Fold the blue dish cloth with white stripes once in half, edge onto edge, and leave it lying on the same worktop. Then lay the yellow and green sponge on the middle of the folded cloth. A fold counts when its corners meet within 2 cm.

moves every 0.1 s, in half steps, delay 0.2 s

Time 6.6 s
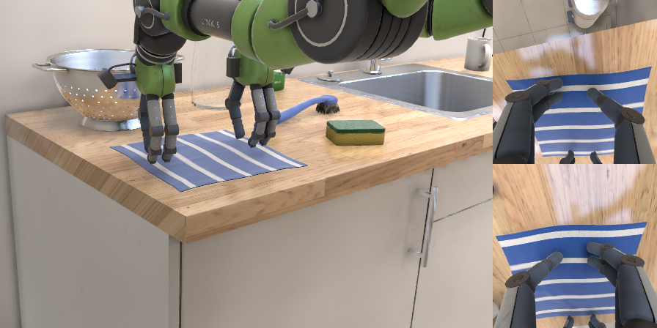C518 R506571514501600499560499420036t500473646i512526647m488526647e592502461 L469571487500600499457501590036t500527646i512474647m488474647e531507404

L504508501
hold
hold
hold
R501500498
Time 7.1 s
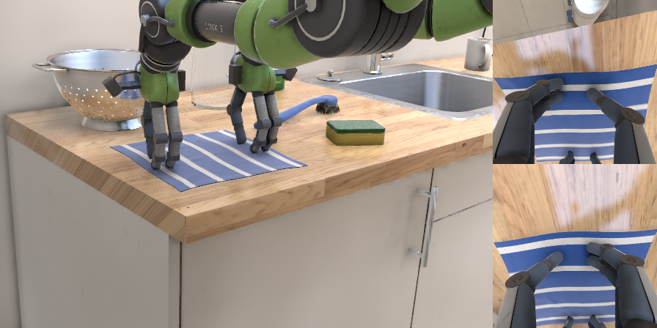C518 R506574515501600500560499420036t500473646i512526647m488526647e592501462 L470574489500600499456501590036t500527646i512474647m488474647e531506405

R501502498 L501502498
R501504498 L501504498
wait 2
Rt500499500 L501506498
R503506500
hold
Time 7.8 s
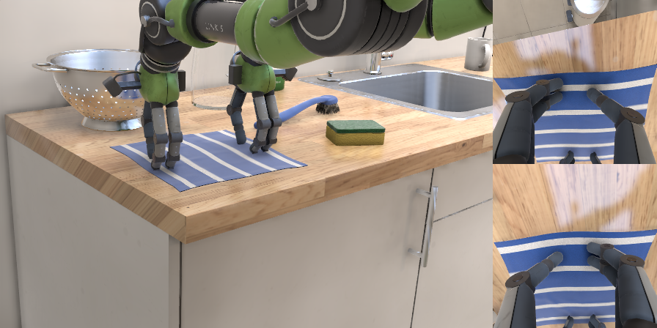C518 R506574516501600500560500420036t500473646i512526647m488526647e592501462 L470574489500600499456501590036t500527645i512474647m488474647e531506405

Rt500501500i500499500m500499500 L503506497t500499500i500501500m500501500
Rt500505500i500495500m500495500 Lt500495500i500505500m500505500
hold
Rt500505500i500495500m500495500 Lt500495500i500505500m500505500
Rt500504500i500495500m500495500 L503508497t500496500i500505500m500505500
Rt500504500i500495500m500495500 Lt500496500i500505500m500505500
Rt500504500i500495500m500495500 Lt500496500i500505500m500505500
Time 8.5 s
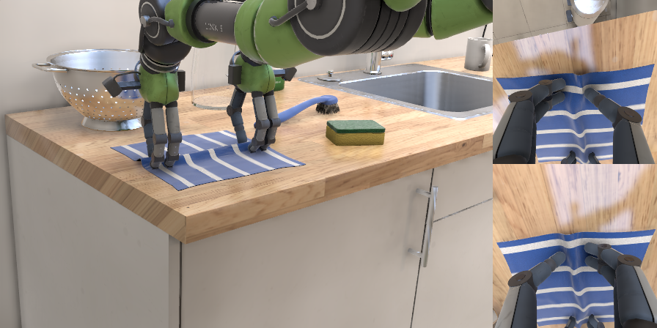C518 R506574516500600500560499420027t500478645i512522647m488522646e591500462 L470574489500600499456501590027t500522645i512478646m488478647e530506405

Rt500504500i500495500m500495500 L503506497t500496500i500504500m500504500
R504506498t500504500i500495500m500496500 Lt500496500i500504500m500504500
Rt500504500i500496500m500496500 Lt500496500i500504500m500504500
Ri500496500m500496500 Li500504501m500504501
Rt500503501i500496501m500496501 L504506495t500497501i500504501m500504501
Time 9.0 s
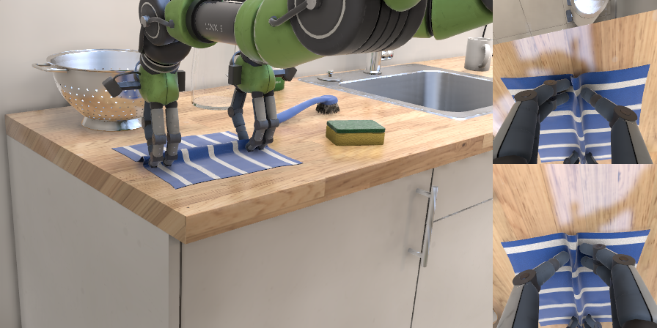C518 R506574516500600500560500420014t500484645i512515646m488515646e591500462 L470574489500600499456500590015t500517645i512485646m488485646e530506406

R505506497t500503501i500496501m500496501 Lt500497501i500504501m500504501
Rt500504500i500496500m500496500 L503508497t500496500i500505500m500505500
R504508498t500505500i500495500m500495500 L503508497t500495500i500505500m500505500
Rt500505500i500495500m500495500 Lt500495500i500505500m500505500
Ri500496500m500496500 Lt500496500i500505500m500505500
